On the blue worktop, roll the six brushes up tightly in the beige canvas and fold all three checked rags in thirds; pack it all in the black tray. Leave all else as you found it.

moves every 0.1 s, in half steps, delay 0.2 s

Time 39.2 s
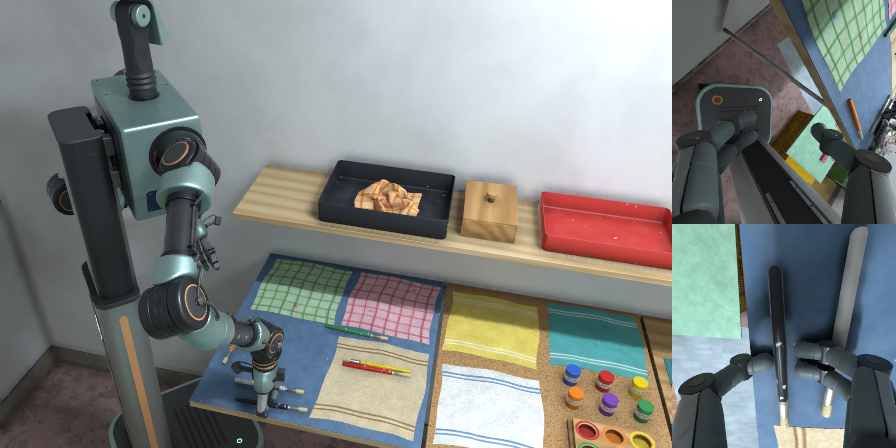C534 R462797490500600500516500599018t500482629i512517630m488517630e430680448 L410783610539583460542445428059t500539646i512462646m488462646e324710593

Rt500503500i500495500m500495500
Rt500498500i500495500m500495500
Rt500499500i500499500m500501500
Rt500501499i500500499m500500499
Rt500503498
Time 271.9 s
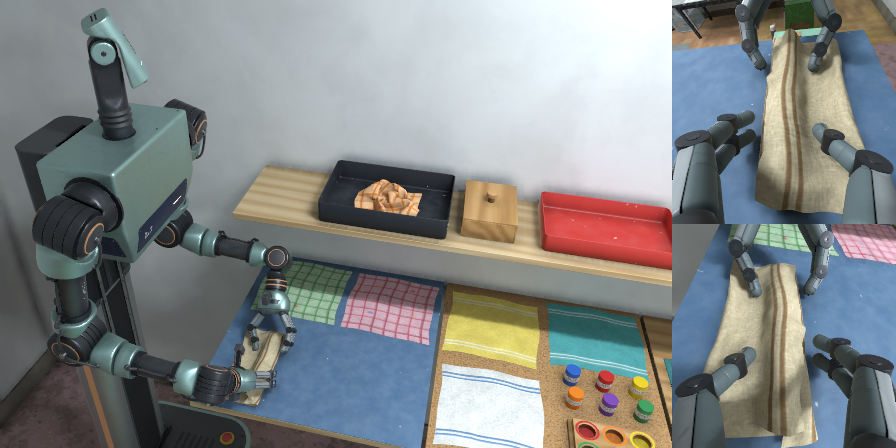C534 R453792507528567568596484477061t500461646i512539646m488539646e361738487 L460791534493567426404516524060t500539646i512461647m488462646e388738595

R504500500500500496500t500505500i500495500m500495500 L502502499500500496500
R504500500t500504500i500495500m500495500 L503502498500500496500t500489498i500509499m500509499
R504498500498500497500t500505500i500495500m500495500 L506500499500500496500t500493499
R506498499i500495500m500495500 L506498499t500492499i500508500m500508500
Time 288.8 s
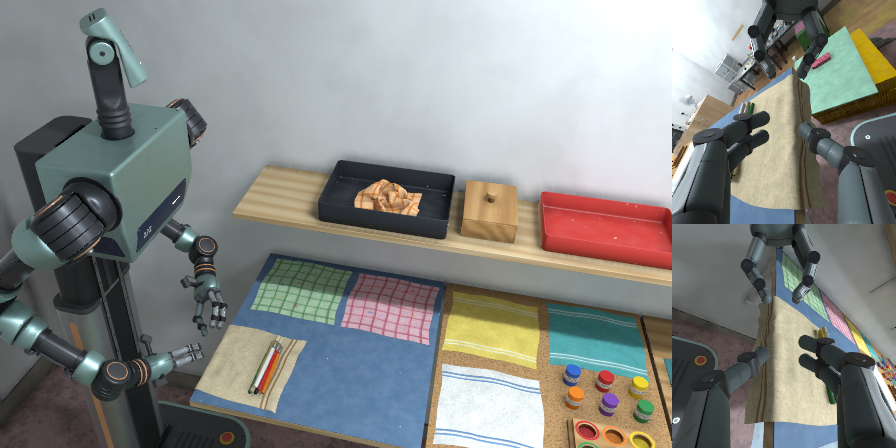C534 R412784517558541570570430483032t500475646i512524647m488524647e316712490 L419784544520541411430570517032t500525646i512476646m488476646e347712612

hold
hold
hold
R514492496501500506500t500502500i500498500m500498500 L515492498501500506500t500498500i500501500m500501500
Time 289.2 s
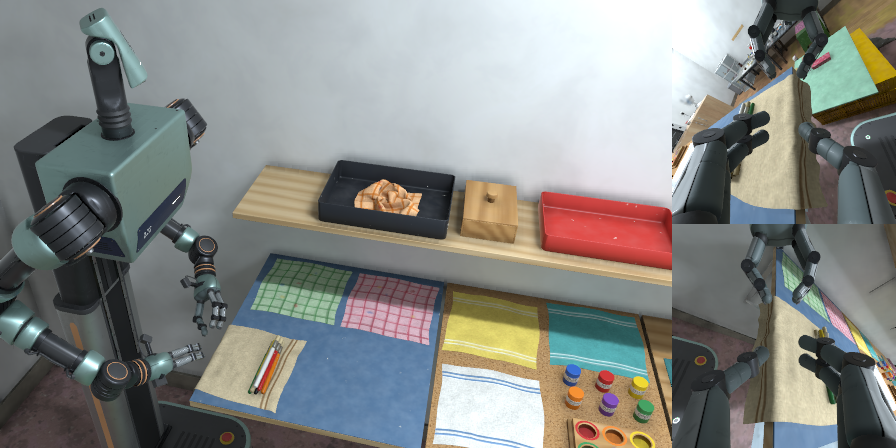C534 R412784517558541570570430483032t500475646i512524647m488524647e316712490 L419784544520541411430570517032t500525646i512476646m488476646e347712612

R527486491503500512500t500504499i500497499m500497499 L528486496504500511500t500497499
R535484489502500515500t500503500i500497500m500497500 L535484496506500515500t500493498i500504499m500504499
R537486488502502515500t500504499i500497499m500497499 L536486495505500516500t500496500i500504500m500504500
R537488488503502517500t500503500i500498500m500498500 L539486496505498516500t500500501i500501500m500501500
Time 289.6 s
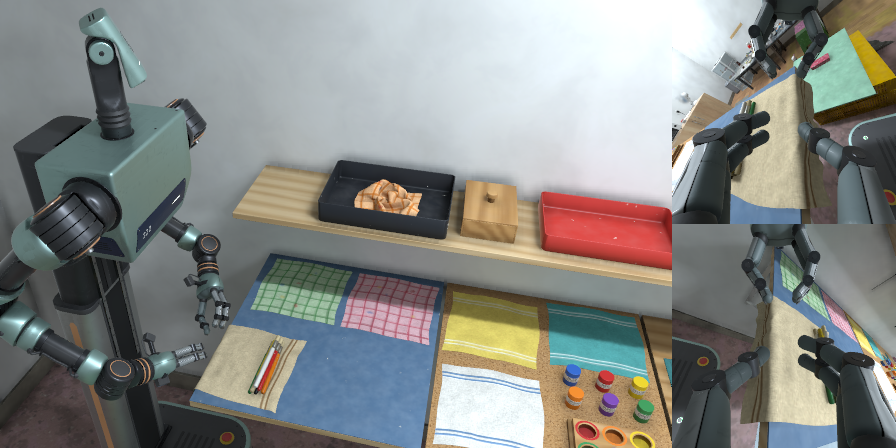C534 R416782516556544571574435482028t500477645i512522646m488522646e318715489 L423782543517544412426565518029t500523645i512477646m488477646e349714612

R539490487501502518500 L541488495506498515500t500499500i500502500m500502500
R540492486501502518500t500505498i500496499m500496499 L543492494507498517500t500498500i500502500m500502500
R540494486501502518500t500504500i500496500m500496500 L543496494507498517500i500501500m500501500
R544496484501502518500 L548496495507498517500t500495498i500503499m500503499
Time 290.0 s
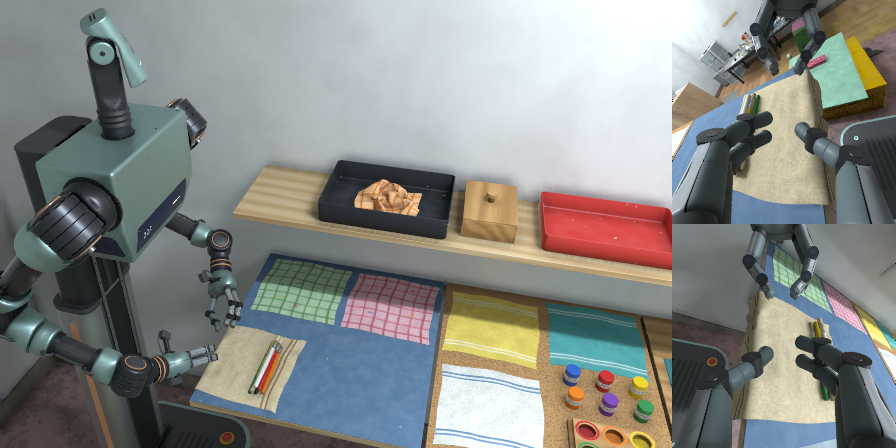C534 R424780513551550570581445480023t500480645i512520646m488520646e324720487 L431780542512550414419555520023t500520645i512480646m488479646e355720611

R550498483501502518500t500502501i500497501m500497501 L553498495508498518500t500496500i500504500m500504500
R553500481500502521500t500503501i500496501m500496501 L555500496508498518500
R557500479501502522500t500504500i500496500m500496500 L560500495510498517500t500498501i500503501m500503501
R557500479500502523500t500504500i500495500m500495500 L562500496511498519500t500497501i500503501m500503501
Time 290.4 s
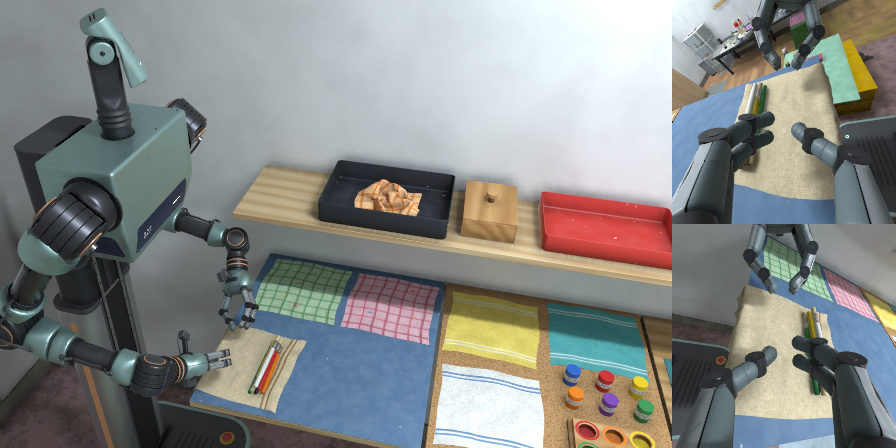C534 R433780510545556570588457478015t500484645i512516646m488516646e334728485 L441779541507556417412543522015t500515644i512483646m488483646e365728610

R559502478499502522500t500503499i500497499m500497499 L562502496512498521500t500496500i500504500m500504500
R559502478498502520500t500503500i500497500m500497500 L561502494511498519500t500496500i500505500m500505500
R555502480498502520500t500504500i500495500m500495500 L559502494512498516500t500495500i500505500m500505500
R551502484497502518500 L553502492512498514500i500505500m500505500
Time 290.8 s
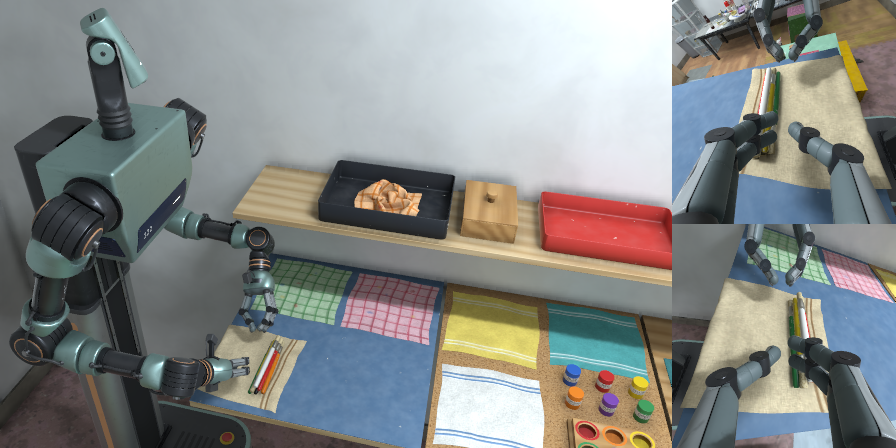C534 R446780505536563569593472477006t500488645i512511646m488511646e350736482 L455780540499563422407527523008t500512645i512487647m488486647e381735606

R548502486496502516500t500504500i500495500m500495500 L551502491511498512500t500496500i500505500m500505500
R544506488494500517500t500501500i500499500m500499500 L547506489511498512500t500496500i500505500m500505500
R542508489493500516500t500504499i500497499m500497499 L546508487513498511500t500499500i500501500m500501500
R542512492492502514500t500507497i500494498m500494498 L546512487514498508500t500496498i500503498m500503498
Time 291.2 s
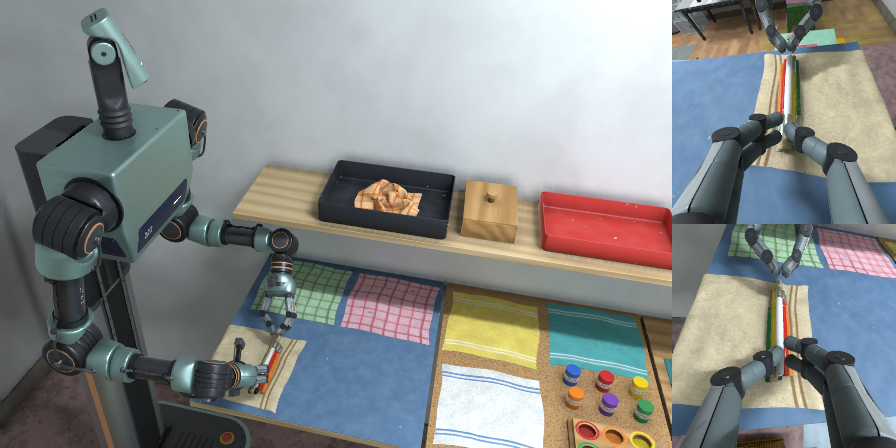C534 R457781501528569567596485476000t500493645i512507647m488507647e366739481 L467781539493569428404515524000t500507645i512493647m488492647e396739600

R537514492491502512500t500510495i500492496m500492496 L542514489513498506500t500492496i500506497m500506497
R528516493492500509500i500493497m500493497 L532516491512500505500t500490495i500508496m500508496
R519516496491500508500t500502499i500498499m500498499 L522516494513500502500t500494497i500505498m500505498
R507514500491502505500t500500501i500500501m500500501 L508514498512500500500t500499500i500501500m500501500
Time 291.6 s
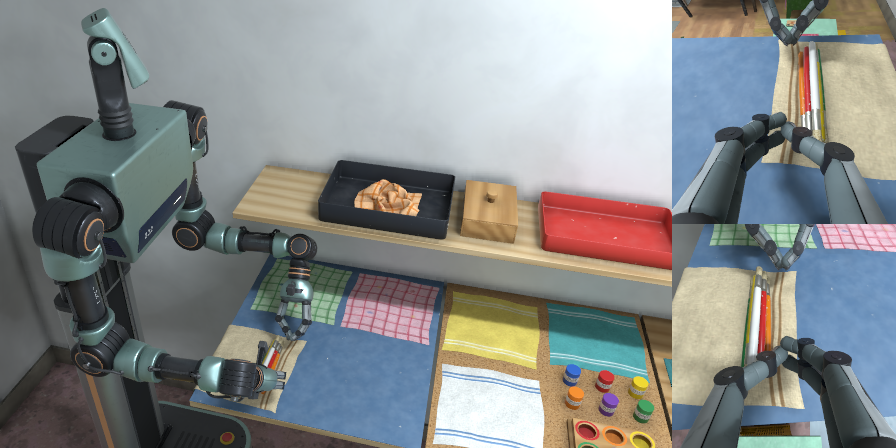C534 R466785499520575563597494476000t500496644i512504645m488504645e378740482 L476785536489575435403506524000t500504644i512495646m488495645e407740593

R501512502492502502500 L499512498508500498500
R496512500491500501500t500501500i500499500m500499500 L497512499508498498500t500499500
R497512502491500501500t500502499i500498499m500498499 L498512501508498498500
R498510501494500501500 L498510501506500499500
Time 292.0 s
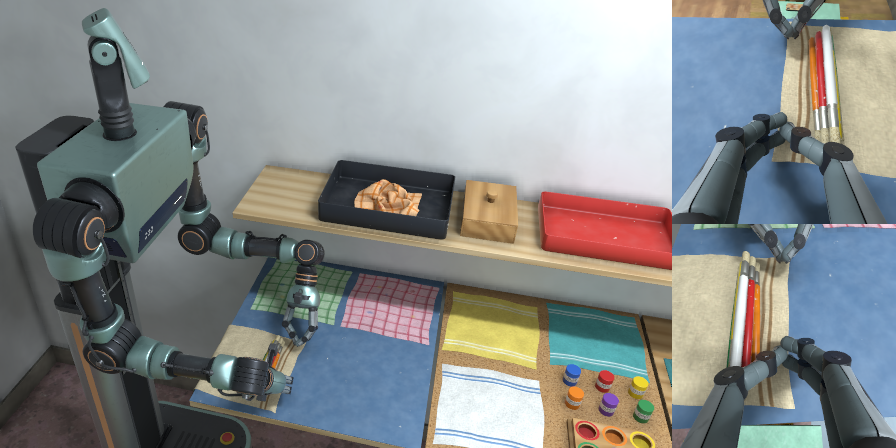C534 R468788499518580558597496476000t500495645i512505647m488505647e380740485 L478788536489580441403505524000t500504645i512495646m488495646e408740589

R498512501494500501500i500498499 L497512499506500499500
R498512501494500501500 L497512499505500497500
R497510502494500501500 L496510500505500497500
Lm500501500
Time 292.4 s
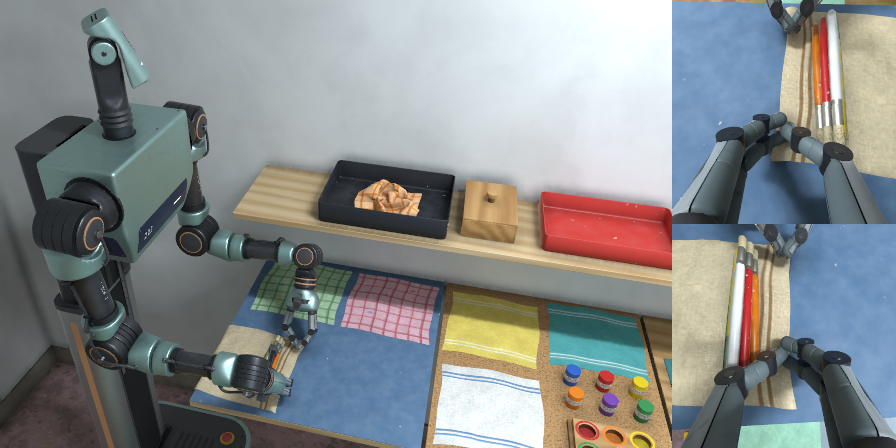C534 R468791499517583554597495476000t500495645i512504646m488504646e381739487 L478791536490583445403504524000t500504645i512495646m488495646e407739587

R496506500t500506498i500495498m500496499 Lt500495498i500504498m500504499
R497506499t500509496i500492497m500493498 Lt500491496i500507497m500507498
Rt500509496m500493498 Lm500507497
Ri500493497
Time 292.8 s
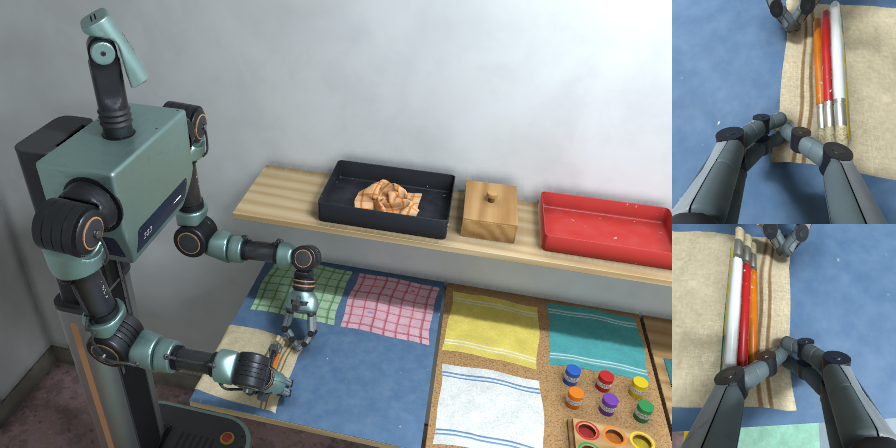C534 R468792499517584552597495476000t500496645i512504646m488504646e381739488 L478792536491584446403505524000t500503644i512495646m488495646e407739587

R489506502500500500500t500504497i500497498m500497498 L490506503t500497497i500504498m500503498
R485506502499500498500t500498499i500502499m500502500 L486506504501500497500t500503500i500499500m500499500
R483506503499500498500t500490501i500509501m500509501 L484506505t500511501i500492501m500492501
R485506502t500493502i500506501m500506502 L486506504500500500500t500508502i500494501m500494502
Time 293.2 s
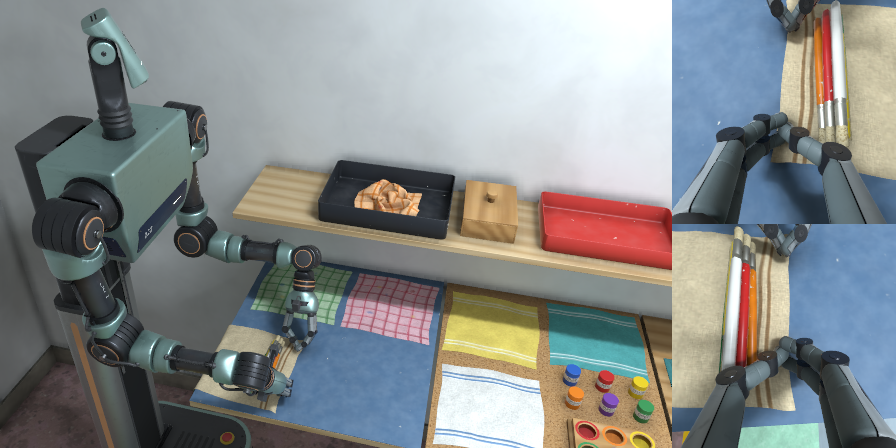C534 R467792499518584552597494476000t500496644i512503646m488504645e379739488 L478792536492584446403506524000t500503644i512496646m488495645e405739587

R488506503500500500500t500490501i500509501m500510501 L489506504t500511502i500490501m500489502
Rt500495500i500505500m500508501 L490506503t500505500i500495500
R492506502t500493500i500507500m500512501 L490506503t500507500i500493500m500487502
R491504501t500496500 L490506503t500503500i500496500m500489502
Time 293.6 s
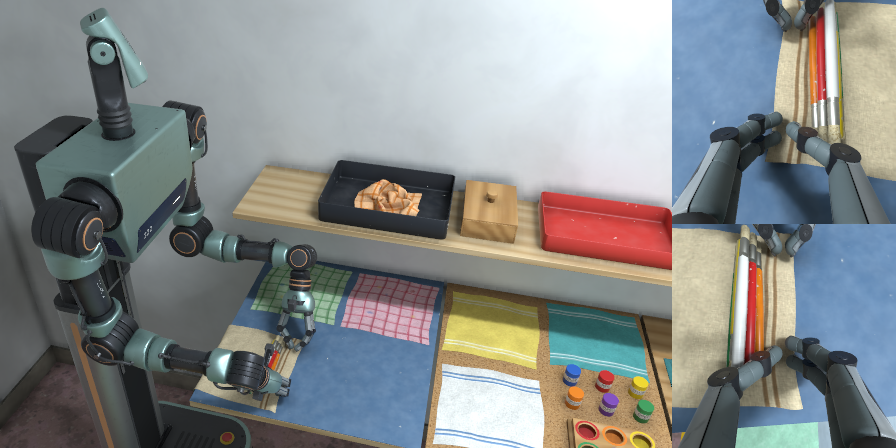C534 R465792499519584551597492476007t500487645i512511647m488511646e377739489 L476792536493584446403507524008t500514646i512488647m488489645e403739587

R493504500501500502500t500495500i500506500m500514502 L492504502t500506500i500493500m500486502
R496504500t500495500i500505500m500513502 L492504502500500504500i500495500m500487502
R494504501502500503500t500494500i500505500m500514502 L494504501t500507500i500494500m500484502
R494504501t500495500i500505500m500514502 L495504503m500486502
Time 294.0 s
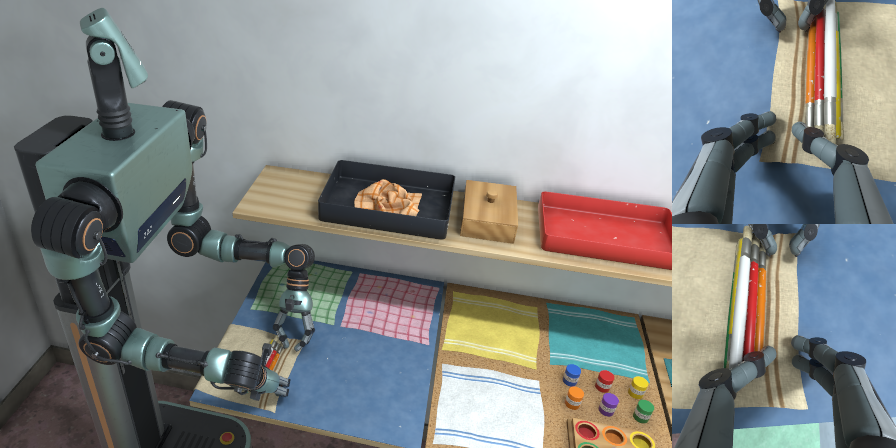C534 R464792500519583552597493476019t500481645i512518647m488518645e376739489 L474792537493584446403507524021t500519645i512482646m488481645e402739587

R494504501t500496500i500505500m500514502 L495506503499500503500t500506500i500494500m500484502
R494504501501500502500t500495500i500505500m500515502 L494506501t500505500i500495500m500485502
R496504500i500504500m500513502 L494506501t500505500i500494500m500484501
R496504500502500503500t500494500i500505500m500513502 L494506501499500503500t500505500i500495500m500485501
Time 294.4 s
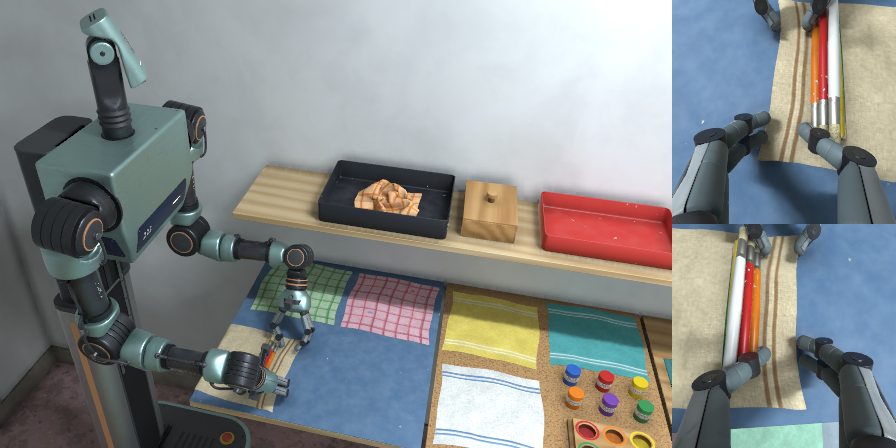C534 R463792500518583552597494476032t500476645i512523647m488527645e376739489 L473792537491583445403506524034t500526645i512476647m488473646e401739588

R496504500m500511502 L495504503t500505500i500495500m500486501
R496504500t500495500i500505500m500512501 L495504503500500504500t500505500i500495500m500487501
R494506501501500502500i500504500m500510501 L496504500t500505500i500496500m500489501
R494506501502500503500t500495500i500505500m500511501 L496506500499500503500t500506500i500494500m500489501
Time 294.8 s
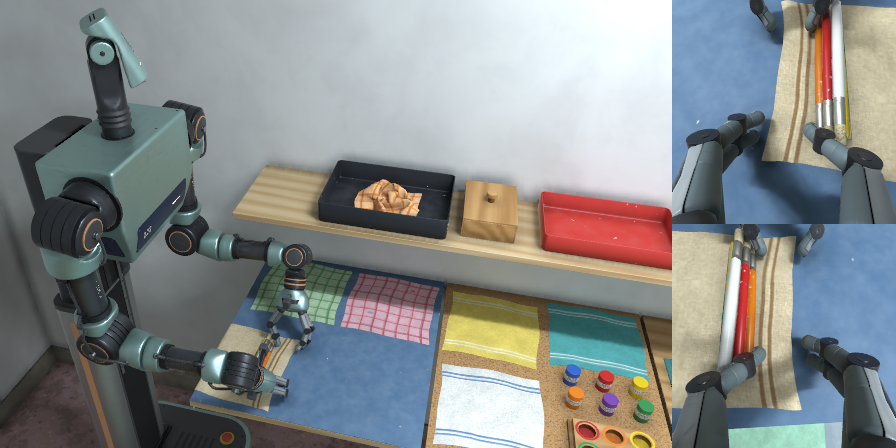C534 R462792500517583553597495476044t500470645i512528647m488534646e375739489 L472792537491583445403505524048t500531645i512470647m488462646e400739588

R496506500i500504500 L494506501m500491501
R496506500504500502500t500494500i500505500m500510501 L494506501499500503500t500506500i500494500m500491501
R494506501i500504500m500509501 L496506500t500504500m500493501
R495506503t500495501i500505500m500510501 L496506500499500505500t500505500i500495500m500492501
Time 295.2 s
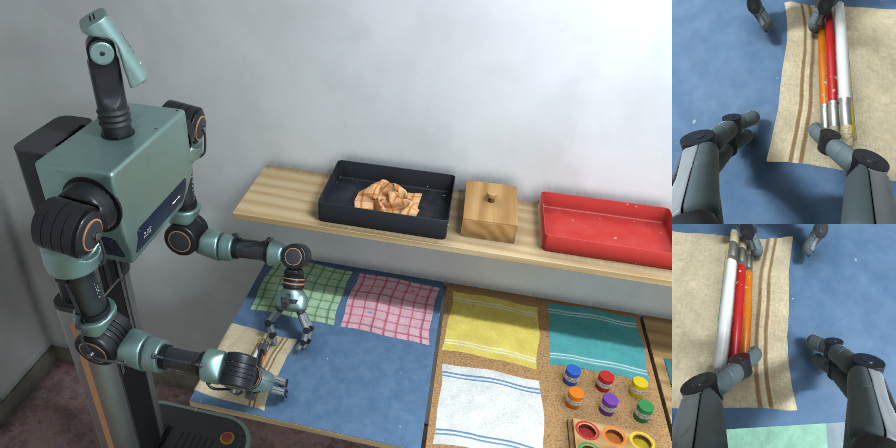C534 R460792500517583554597495476054t500465645i512533647m488539646e374739489 L471792538490583445403505524060t500537645i512464647m488456646e399739589

R495506503t500496500i500504500 L493506500i500496500m500494501
R495506503502500503500t500495500i500506500m500509500 L493506500t500505500i500495500m500493500
Rt500496500m500508500 L495506499t500504500i500496500
R498506504504498502500t500495500i500505500m500509500 L495506499498500504500t500506500i500495500m500494500
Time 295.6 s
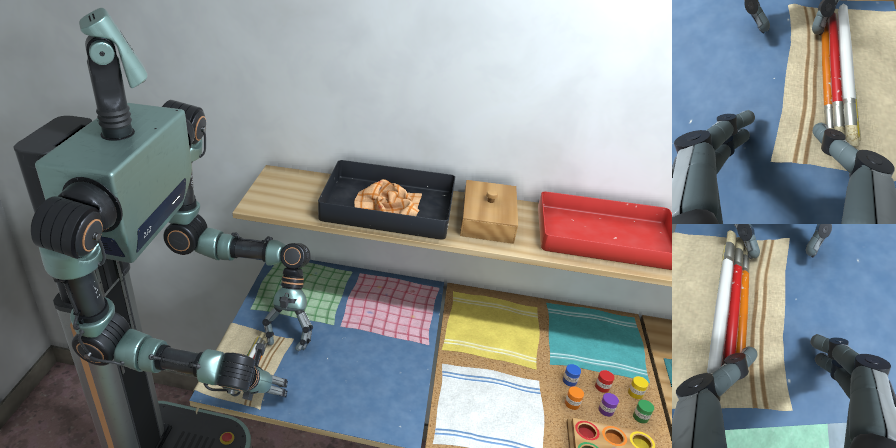C534 R459792501517582554597495476064t500460645i512538647m488544647e373739489 L470792538490582444403504524069t500542645i512459647m488452647e399739590

R496506505t500496500i500504500 L494506497t500504500i500496500
R495506503504500502500m500506500 L493506500m500497500
Rm500503500 Lm500499501
Rm500501501 L497504499500502504500m500502501
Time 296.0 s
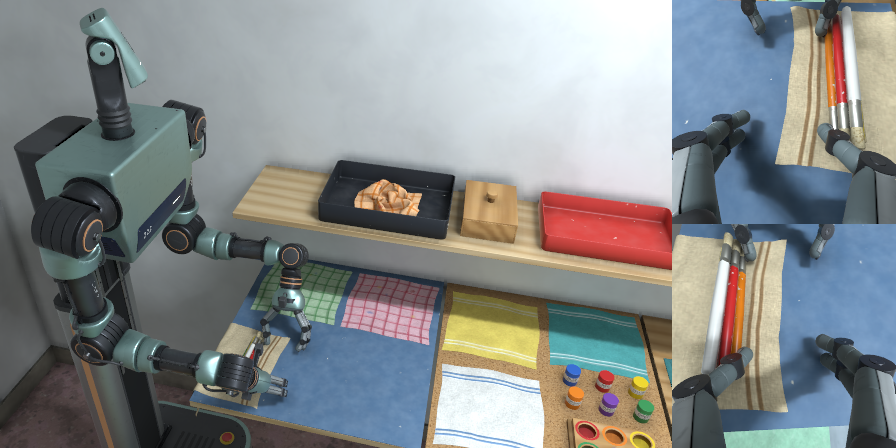C534 R458792501517581556597496476075t500455645i512544647m488550646e372739489 L468792538490581443403504523080t500547645i512454647m488447646e398739590

Rm500500501 L499504498m500504501
Rm500498501 Lm500505501
Rm500498501 Lm500506501
Rm500497501 Lm500507501
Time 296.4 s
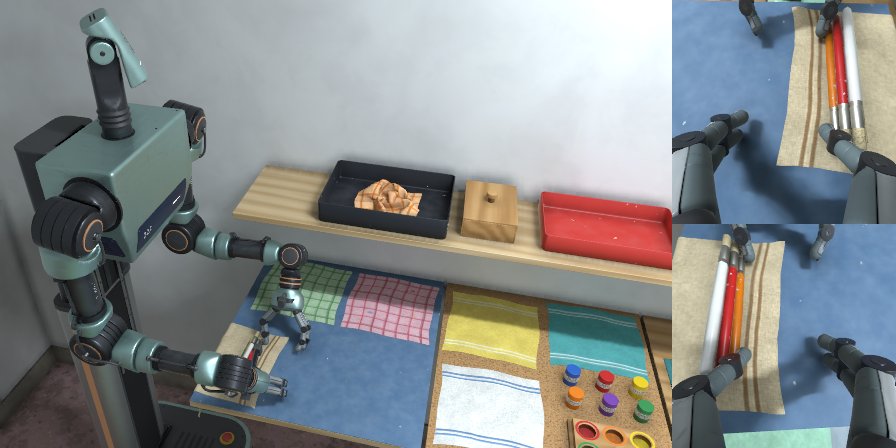C534 R458792501517581556597496476076t500455645i512544647m488550646e372739488 L468792538489581443403504524081t500548645i512453647m488446646e398739590

Rm500496501 L497504499500500504500m500508501
Rm500495501 Lm500508501
Rm500494501 Lm500509501
L496506500m500510501
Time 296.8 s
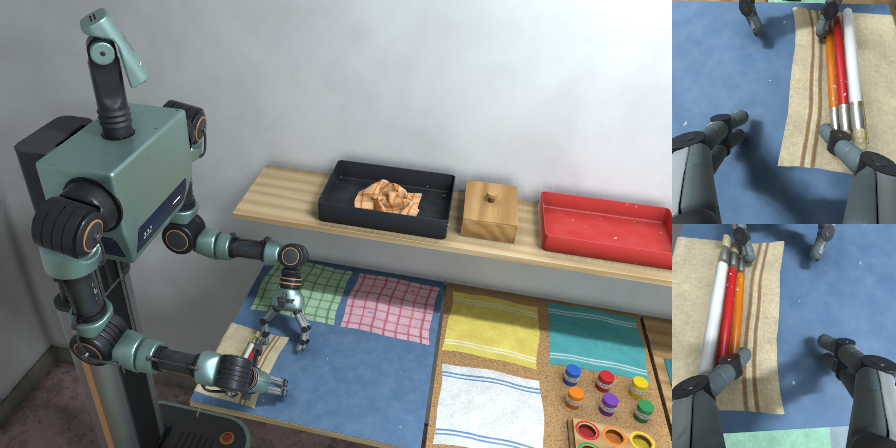C534 R458792501518581556597496476075t500454645i512544647m488549647e372739488 L468792538489581443403504524080t500548645i512453647m488448646e398739590

Rm500493501 Lm500511501
R495506503
Rm500492500 Lm500512500
hold
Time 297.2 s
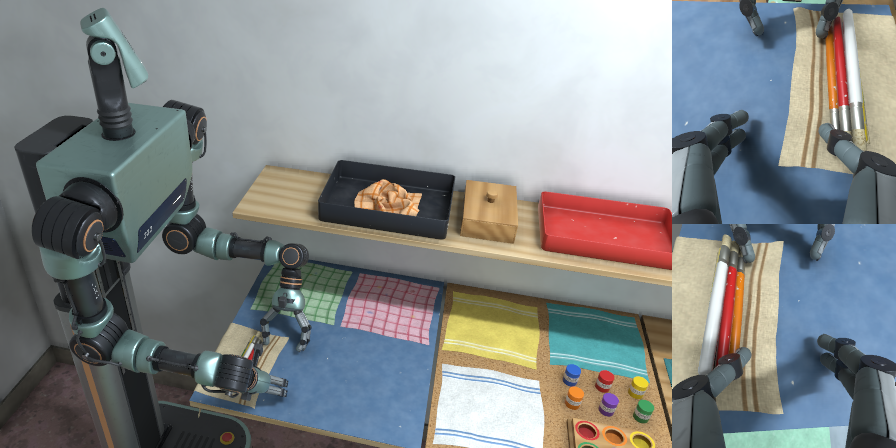C534 R459792501518581556597495476075t500454645i512544647m488549647e372739488 L469792538489581442403504524079t500548645i512453647m488449647e398739590

R497504502t500497500i500503500m500493500 L494504501500500504500t500498500i500502500m500508500
R501500502502498499500 L496496500495500503500t500499500m500503500
R506496499501498495500t500496500i500504500m500496501 L497486499488500503500t500495500i500505500m500504500
R511492498503500494500t500497500i500503500m500498501 L499478498484502500500t500491500i500508500m500506500
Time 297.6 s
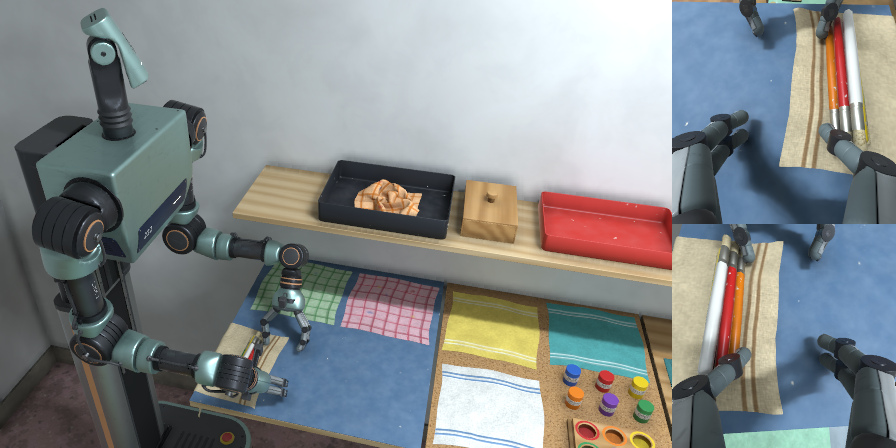C534 R459792501518581556597495476076t500453645i512546647m488547646e372739488 L469792537489581442403504524076t500547645i512454647m488453646e398739591

R514488496505500493500t500497500i500503500m500504500 L496476498483502498500m500505500
R516490495506500494500t500496500i500504500m500507500 L494478497483500498500t500499500i500501500m500502500
R518492494506500494500t500497500i500503500 L492480493482500501500t500501500i500501500m500502500
R518494499507500496500t500496500i500504500m500508500 L489484493481502499500t500501500
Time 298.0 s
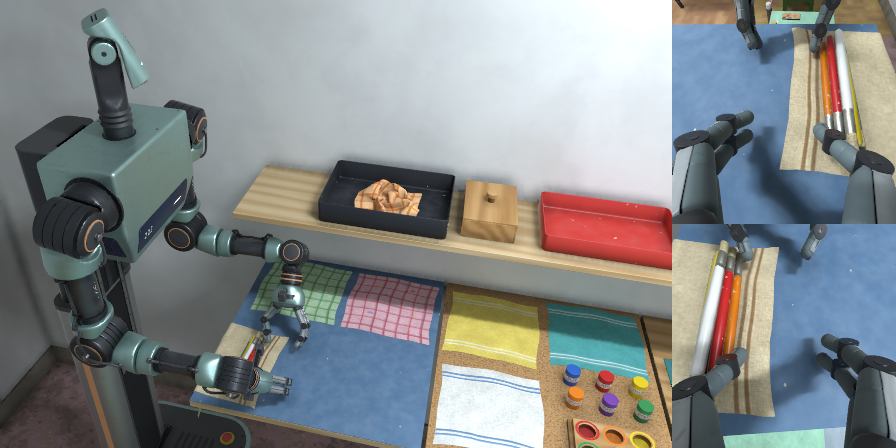C534 R462791501522578558597491476080t500450645i512549647m488545647e373740486 L468787537489573433403507524062t500539645i512461647m488459646e397739596

R517496502509498495500m500504500 L484486493483502498500t500498500i500503500m500504500
R517496502509498495500t500495500i500505500m500506499 L478486490481502499500t500497500m500502500
R515496503510500497500t500497500i500503500m500503499 L474486487480502498500t500497500i500503500m500503500
R515496505510500497500t500494500i500506500m500507500 L470490488483502498500
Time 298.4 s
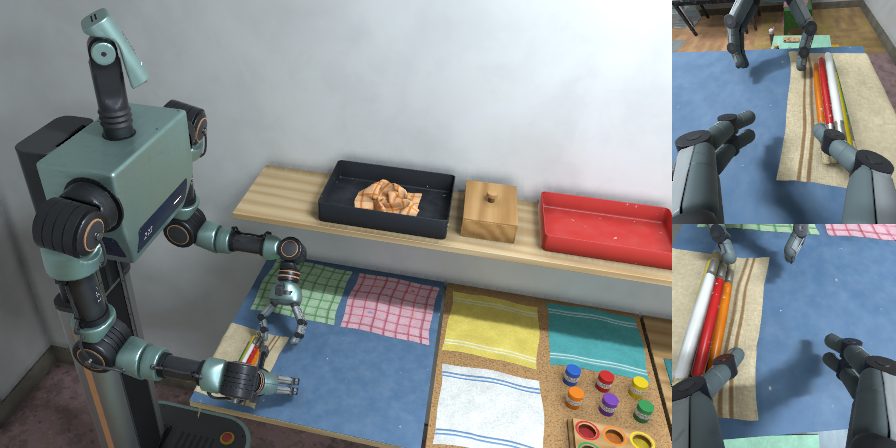C534 R466790501524574563597489477090t500446645i512553647m488553647e376740483 L466784535488564424403511524061t500540645i512462647m488461646e395739599

R514498508510498497500t500498500i500503500m500503500 L470494488484502500500t500494499i500505499m500505499
R515500510510498497500t500493500i500507500m500507500 L466498485486502499500t500499500i500501500m500501500
R516500512510500497500t500497500i500503500m500502500 L463500484488502500500t500496500i500503500m500503500
R512500514511500498500t500493500i500507500m500507500 L459502482490502499500t500498501m500503501
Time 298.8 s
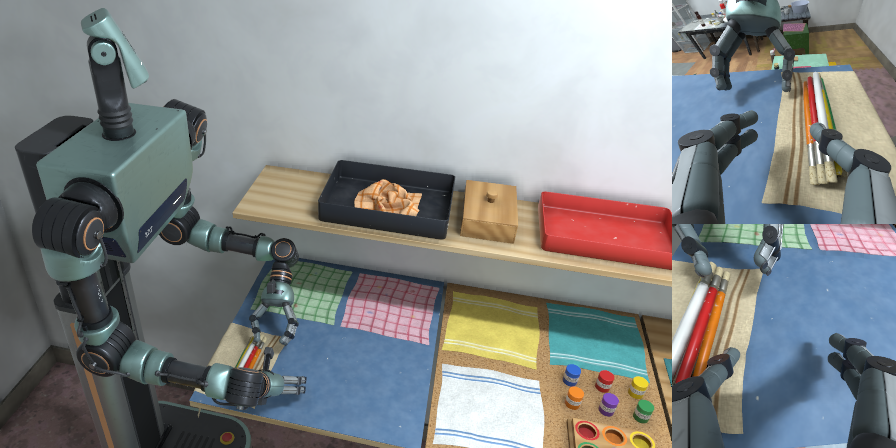C534 R470789502525569568597489477100t500441646i512558647m488558647e379740481 L459782532488554417404514524054t500536645i512465646m488464646e390738600

R512498516509498499500t500498500i500502500m500502500 L458504483491502501500t500497500m500502500
R512498516508498498500t500495500i500505500m500506500 L463504484493500500500t500499500i500502500m500502500
R509500520508500498500m500502500 L470504485496500500500i500501500
R506500522506500499500t500496500i500504500m500503500 L480506489m500501500
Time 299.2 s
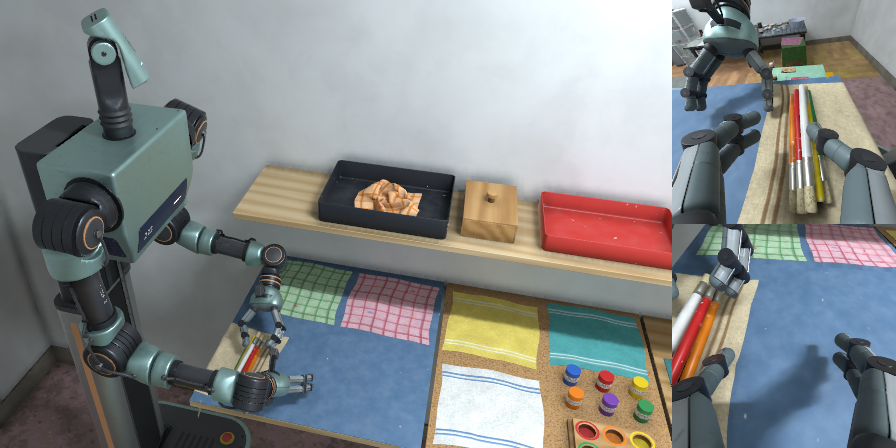C534 R473789505525563573597489477112t500435646i512564647m488564647e383740481 L451783528487548413404516524049t500533646i512467647m488467646e383737597

R506500522505500497500m500502500 L485510490
R506502522505500497500 L489512493
R504502523506500499500 L490514494501500502500
R504502519 L493516495
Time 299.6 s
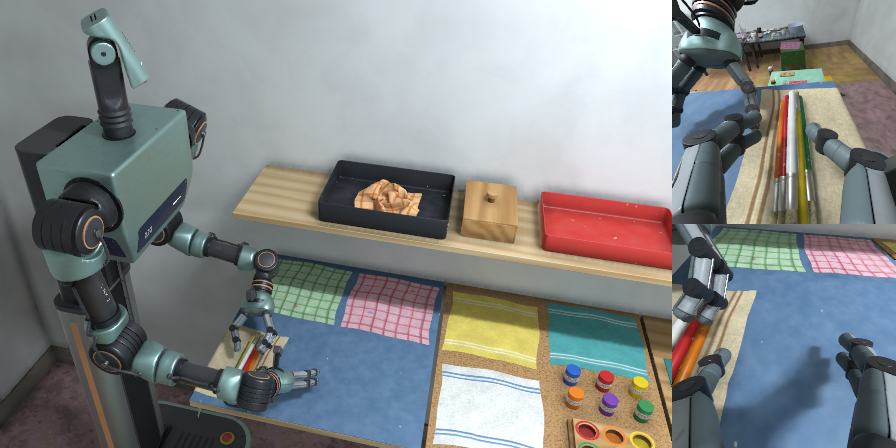C534 R475790510526559576596489476120t500431646i512568647m488568647e384739484 L447785525487547413404516523048t500533645i512468647m488467646e380736594

R501504513502498499500 L495514496t500499500
R501504509 L496512498i500501500m500501500
R499504503 L497512499i500501500m500500501
R498506501 L497512499t500496500i500503500m500503500
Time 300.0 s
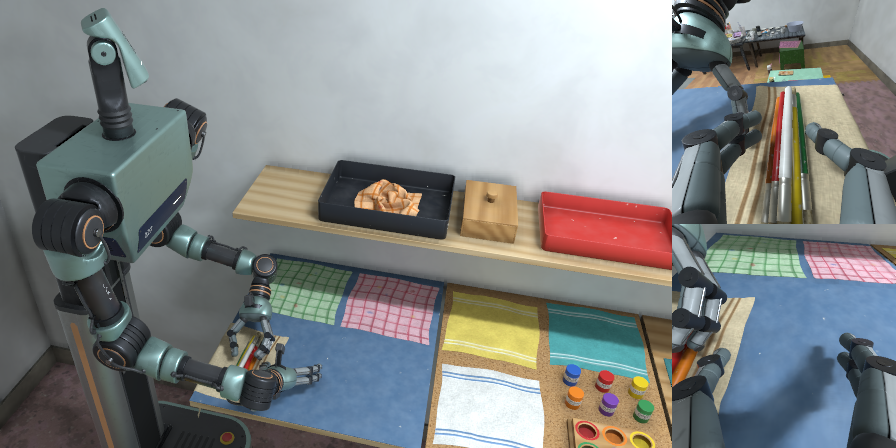C534 R476790513525557578597489477121t500431646i512568647m488569647e386739485 L446788524486547413404515523048t500533645i512468647m488468646e381736593

R498506501 L497512499t500499500i500502500m500502500
R498506501 L500512500t500496499i500503499m500503499
R498506501 L500510500501500497500t500501500i500501500m500501500
L498506501
